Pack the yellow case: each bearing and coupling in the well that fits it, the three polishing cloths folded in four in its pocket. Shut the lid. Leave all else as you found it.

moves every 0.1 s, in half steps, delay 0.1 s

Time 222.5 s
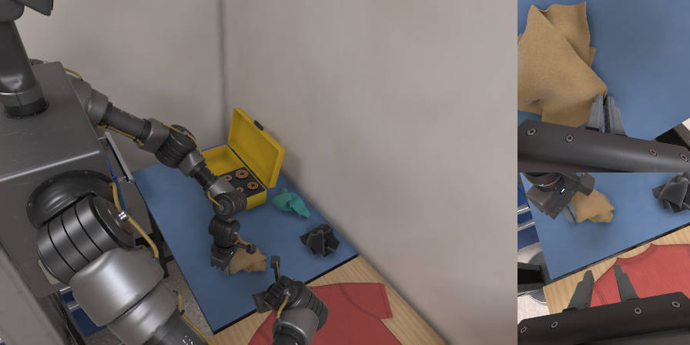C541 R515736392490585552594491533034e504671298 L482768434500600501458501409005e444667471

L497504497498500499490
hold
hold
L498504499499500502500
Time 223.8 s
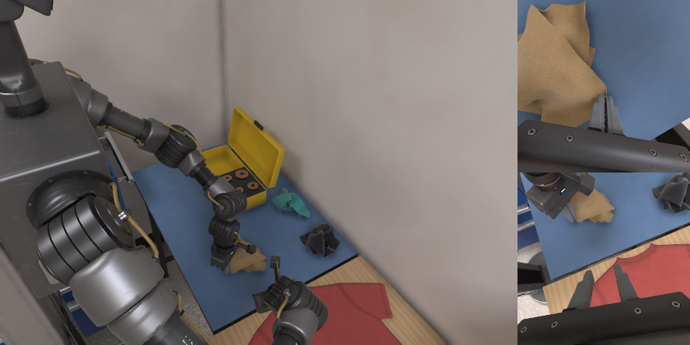C541 R515736392490585552594491533034e504671298 L482768434500600501458501409001e444667471

R500506523492520508500 L498498499
R501508534489528511500 L498496499
R501508535487532511500 L499492502
R500510537486534513500 L499490502
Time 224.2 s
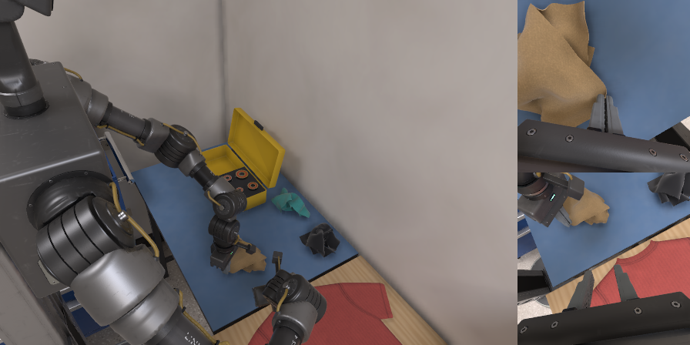C541 R516737396492587548598498519034e504674305 L481768434500600500458500409001e444667472

R500510537486534513500 L499490502
R502510538486536513500 L498492499
R502508538487534511500 L500492500
R501510535487534511500 L499492502
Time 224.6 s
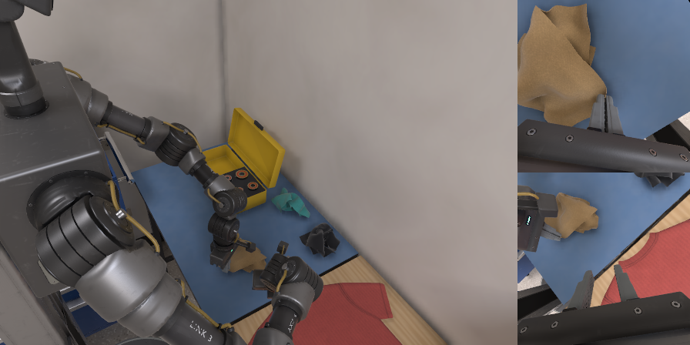C541 R516739404495591541600508494034e506677317 L481766434500600500458500409001e444666473

R500510537486534513500 L499492502
R498510537486534513500e513498564 L498492501
R498508537486534513500e520488562 L498492501
R499510535486534513500e521482560 L497492503
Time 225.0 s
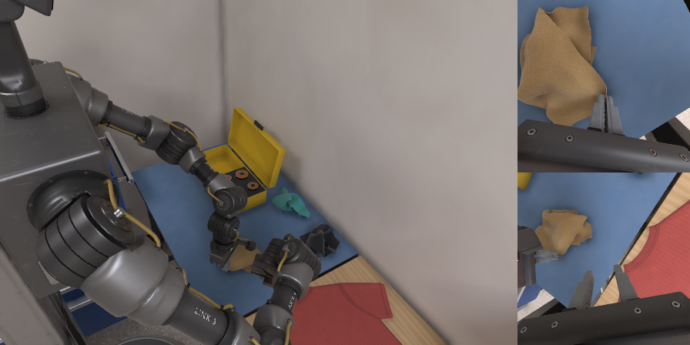C541 R516741412496594534594514470034e508677330 L481764434500600500458500409001e444666474

R499512535486534513500e518482561 L499494504
R497514532489532511500e516482556 L499492504497504495500
R496516530490528508500e511486549 L499490504493508488500
R496516528491524504500e502492544 L498488508487514478500
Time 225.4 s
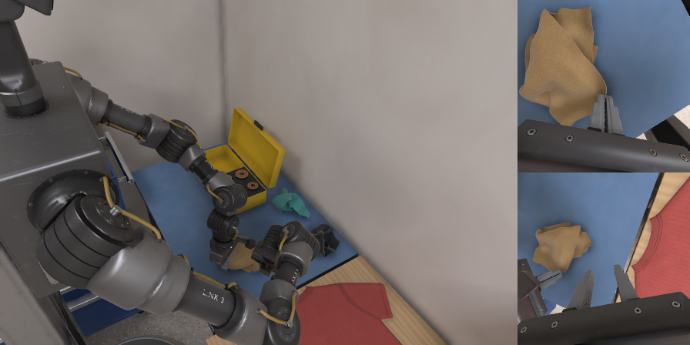C541 R515744418495596527584518450034e510674339 L481763435501600500457500410001e444665476

R494516528493522504500 L495488511485518473500
R495518526493522504500 L494488515483520470500
R493520525493522502500 L494488513484522469500
R493522525493522502500 L494486513484522469500
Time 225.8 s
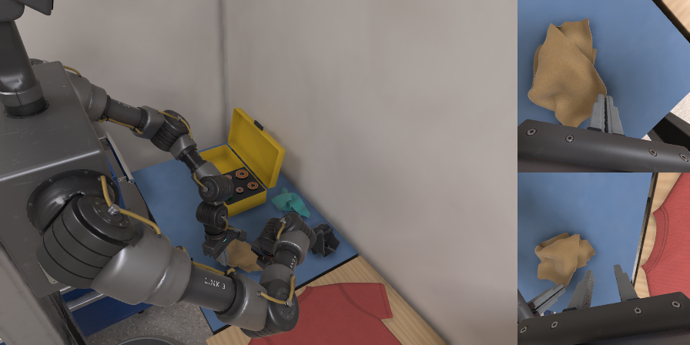C541 R515747423496598522574518435034e510673348 L480760437517598490447501415001e435665490

R494522523493522502500 L493486511483520470500
R494520523493520502500 L493486511483520470500e442494559
R494520523495520503500 L493486511483520470500
R494518521495518503500 L495486511487518472500
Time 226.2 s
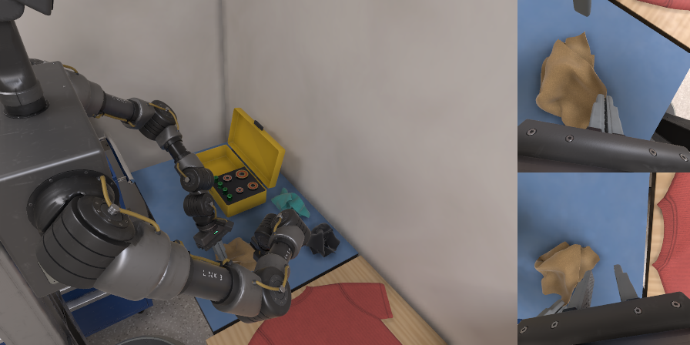C541 R513752429497599517562515423034e506675358 L479757440537589474435505425001e421664506

R495516517495516503500 L495488511488514476500
R496512513496512501500 L496490507491512481500
R499510510498510499500 L496494505494510486500
L498498501496506493500
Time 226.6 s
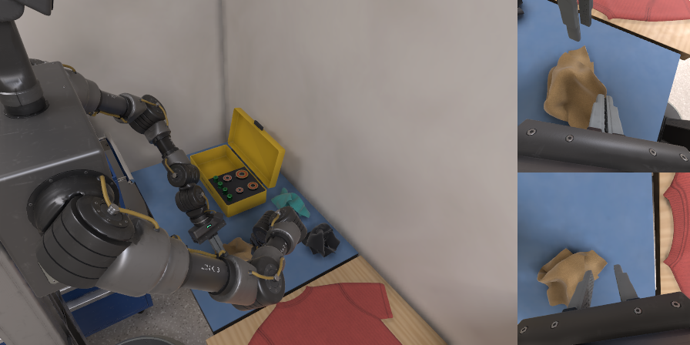C541 R512756432497599514553513416034e504675363 L478755442547580463428510431001e413665511

R500502500500502500500 L500498500
hold
hold
hold
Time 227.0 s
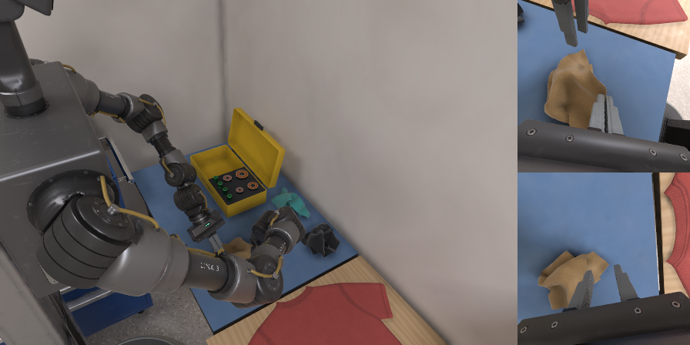C541 R512756433498599514551513415034e503675363 L478755442548579461428511432001e412665511

R500512500498500499500
R500526500
R499536498498500499500
R499538498496500499500
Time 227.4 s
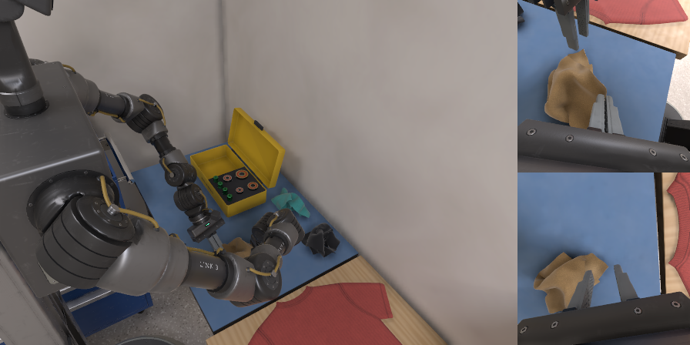C541 R512760433498599513551512415034e502675365 L478755442548579462428511432001e412665511

R499536498
R499530498498500499500
R499524498
R501518498498500499500
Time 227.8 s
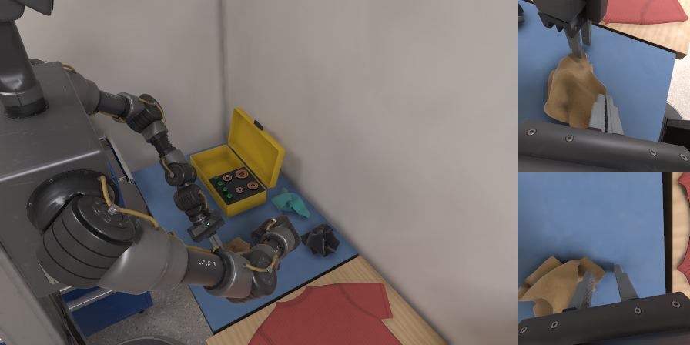C541 R512767432498599511551510415034e500676367 L478755442548579462428511432001e412665511

R501510498
hold
hold
hold
R500504500502500501494
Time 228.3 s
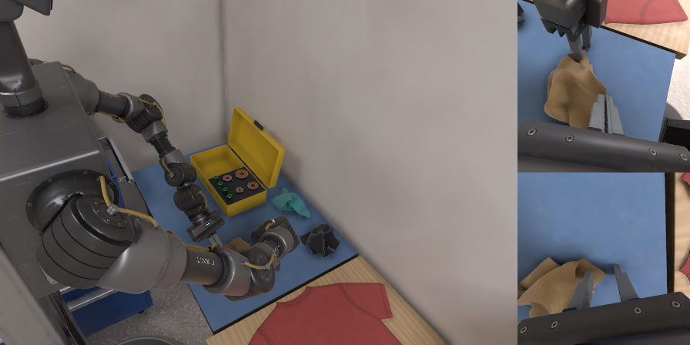C541 R512768432498600510551509415034e499676368 L478755442548579462428511432001e412665511

hold
hold
hold
R499504504500500500494
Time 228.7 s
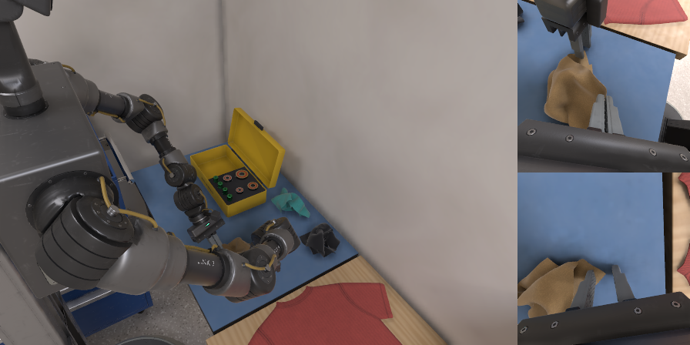C541 R512768432498599510551509415029e500676368 L478754441548579462428511432001e412665511

hold
R499504504502500501500
hold
R499504504502500501494
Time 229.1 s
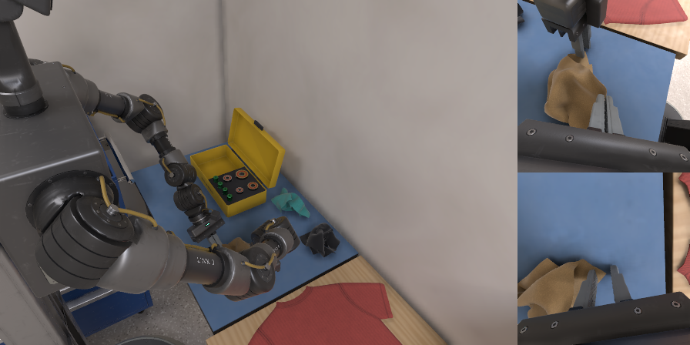C541 R512768432498600509552509415023e499676368 L478754442548579462428511432001e412665511

hold
hold
hold
R497502503502500501494
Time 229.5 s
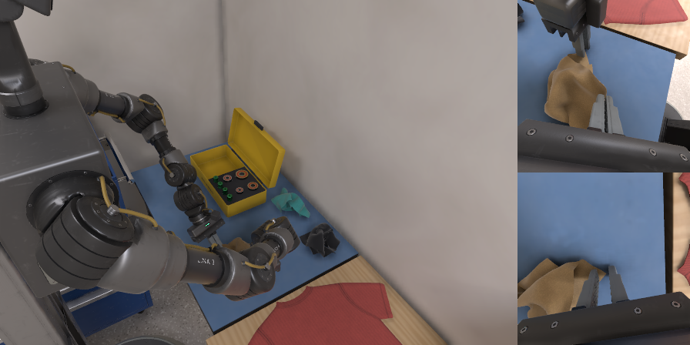C541 R512768432498600509552509415018e499675369 L478755442548579462428511432001e412665511

hold
hold
R499502502502500501497
hold
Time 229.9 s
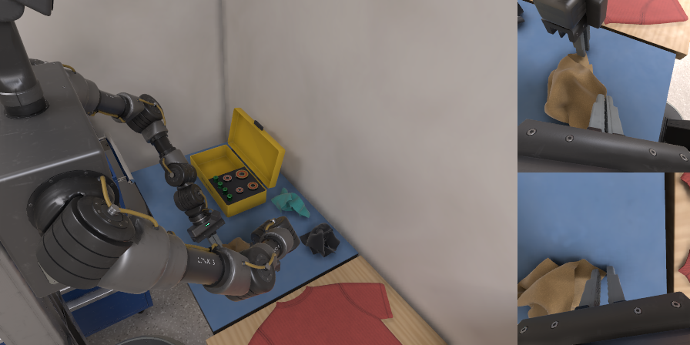C541 R512768432498600510552509415008e499676368 L478755442548579462428511432001e412665511

R500502500502500501503
hold
R500502500500500500497
R501502498500500500496
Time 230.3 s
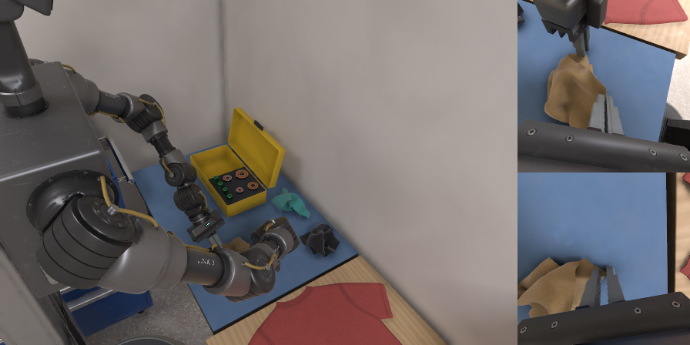C541 R512768432498599510552510415011e499676368 L478754442548579462428511432001e412665511

hold
R500502500
hold
hold
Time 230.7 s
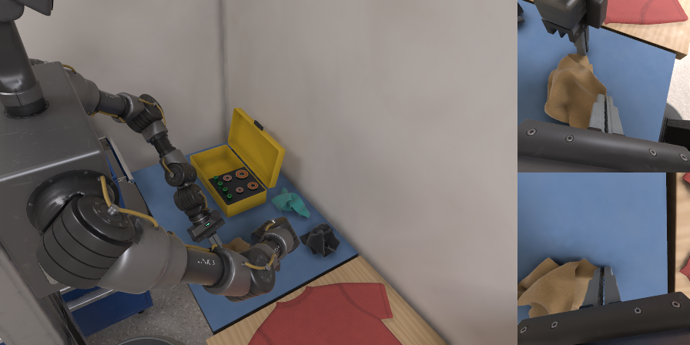C541 R512768432498599510552510415005e499676368 L478754442548579462428511432001e412665511

R501502498500500500495
hold
R500502500
hold
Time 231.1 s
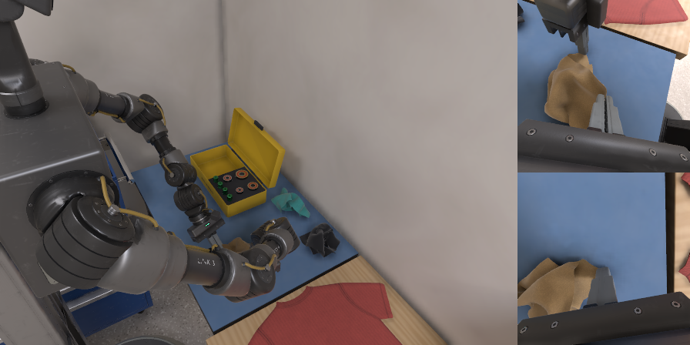C541 R512768432498599510552510415000e499676368 L478755442548579462428511432001e412665511

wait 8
R500494500496500499500
R500486500494500498500
R500482500494500498500
R501484498494500500512
